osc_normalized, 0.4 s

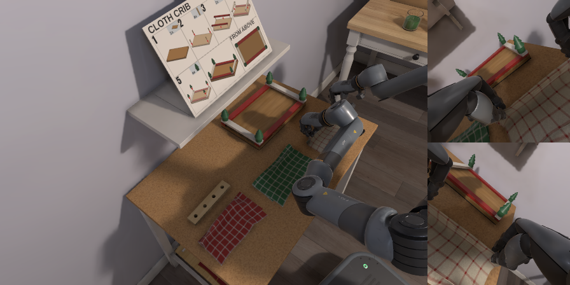R 623 -307 56, 0 1 -100, 98 21 0, 0, tips 16 35 125, 24 51 125, 6 49 125, -14 42 56. L 587 -108 55, -1 0 -100, -99 -15 1, 0, tips 16 -37 125, 24 -52 125, 6 -49 125, -14 -43 56. Base. Camera 106 648 1058, 54 -33 -77, -61 -79 -9

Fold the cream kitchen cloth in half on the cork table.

[0.091, 0.017, -0.103, 0.000, 0.000, 0.000, 1.00, 0.000, 0.000, 0.000, 0.000, 0.000, 0.000, 0.000, 0.000, 0.000, 0.000, 0.000, 0.000, 0.089, 0.015, -0.102, 0.000, 0.000, 0.000, 1.00, 0.000, 0.000, 0.000, 0.000, 0.000, 0.000, 0.000, 0.000, 0.000, 0.000, 0.000, 0.000, 0.000, 0.000, 0.000]
